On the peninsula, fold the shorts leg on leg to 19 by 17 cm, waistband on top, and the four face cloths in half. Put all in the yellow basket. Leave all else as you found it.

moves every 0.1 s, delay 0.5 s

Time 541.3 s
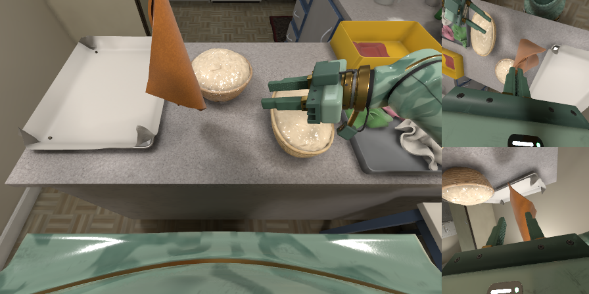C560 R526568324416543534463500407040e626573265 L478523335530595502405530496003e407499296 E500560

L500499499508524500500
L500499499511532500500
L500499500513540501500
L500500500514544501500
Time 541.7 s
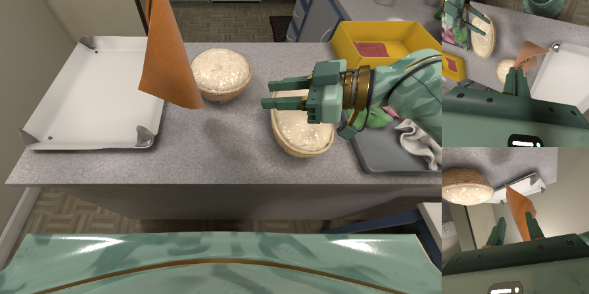C560 R526568324416543534463500407040e626573265 L478523335530595501405530505003e407500297 E500560

L500500500514546500500e506519511
L500500499514545500500
L500500499515545500500
L500500499515545500500e504509505
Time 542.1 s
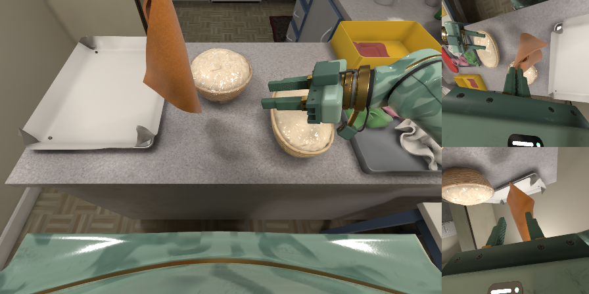C560 R526568324416543534463500407040e626573265 L478523335531595502416526547003e407503299 E500560

L500500500515546501500e502504502
L500499500515546501500e501499500
L500499499515547500500e500500500
L500499499515547500500e500500500
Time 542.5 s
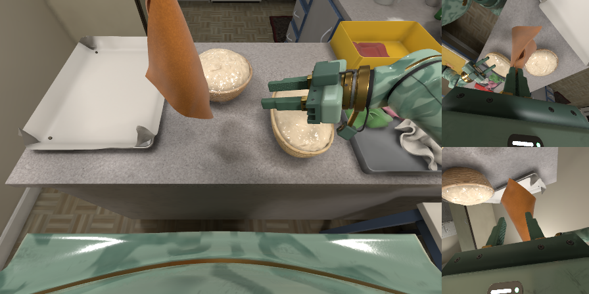C560 R526568324416543534463500407040e626573265 L478523335531595501464511593003e410511303 E500560

L500499499516548500500e500499500
L500500499516548500500e499498499
L500500499516548500500e500499500
L500499500516548500500e500500500
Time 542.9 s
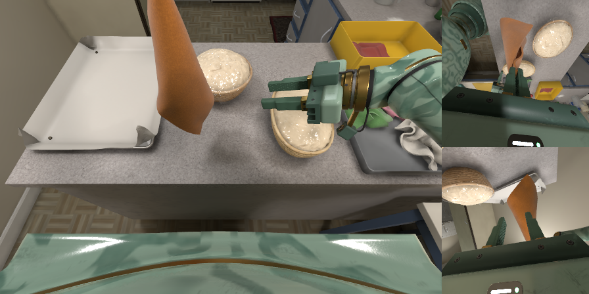C560 R526568324416543534463500407040e626573265 L478523335530595501530489595003e411513304 E500560

L500499500515546500500e500500500
L500500499511534500500
L500500499507522500500e500500500
L500500499505516500500e498497498
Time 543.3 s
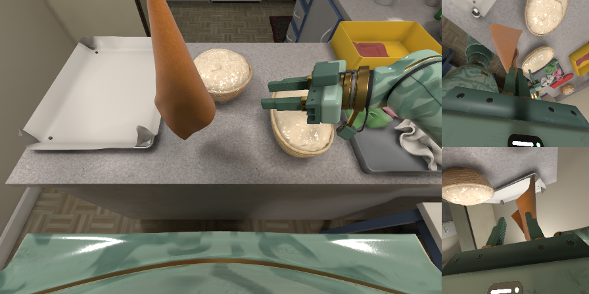C560 R526568324416543534463500407040e626573265 L478523335530595501583473549003e410513304 E500560

L500499500505515500500
L499499500505515500500
L500500499504514500500
L500499499503509500500e500500500
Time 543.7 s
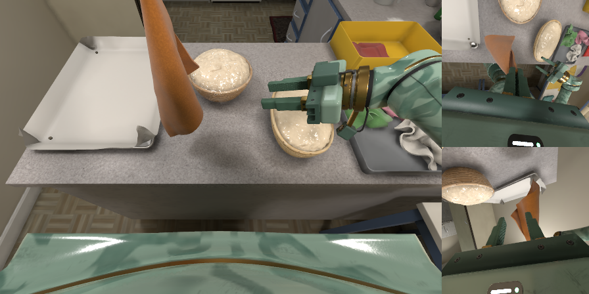C560 R526568324416543534463500407040e626573265 L478524335531595501595470490003e411513304 E500560

hold
hold
hold
L500500500
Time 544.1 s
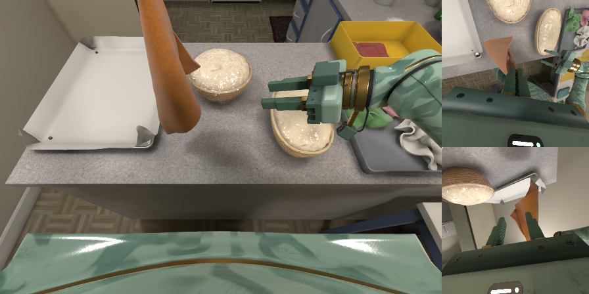C560 R526568324416543534463500407040e626573265 L478523336531595501590471467003e411513304 E500560

hold
hold
hold
hold
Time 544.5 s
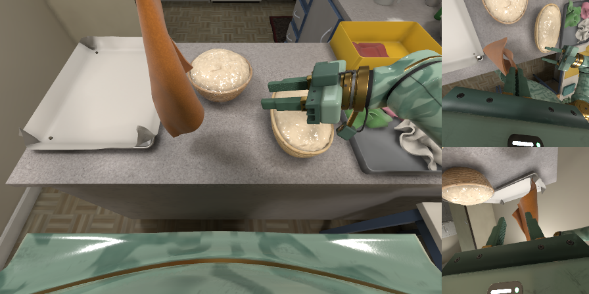C560 R526569324416543534463500407040e626573265 L478524335531595501588472462003e411514305 E500560

hold
hold
hold
hold
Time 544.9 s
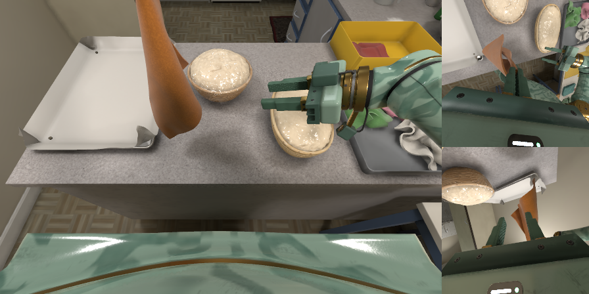C560 R526569324416543534463500407040e626573265 L478524336531595501588472462003e411514304 E500560

hold
hold
hold
hold
